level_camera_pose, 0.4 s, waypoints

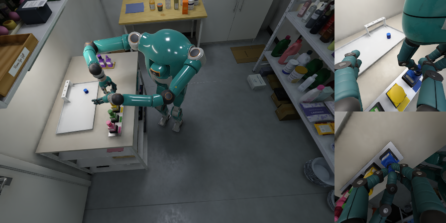R -451 884 723, 7 100 6, 56 -9 82, 6, tips 0 -12 145, 12 10 147, -12 12 147. L -495 858 667, -70 50 52, 64 10 76, 126, tips 0 75 145, 12 -74 147, -12 -74 147. Base. Camera 1874, -4 85 52, 100 5 0
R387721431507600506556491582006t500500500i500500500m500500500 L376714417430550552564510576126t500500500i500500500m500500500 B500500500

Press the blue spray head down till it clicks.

R387721431507600506556491582000t500504499i500498499m500496499 L377715416
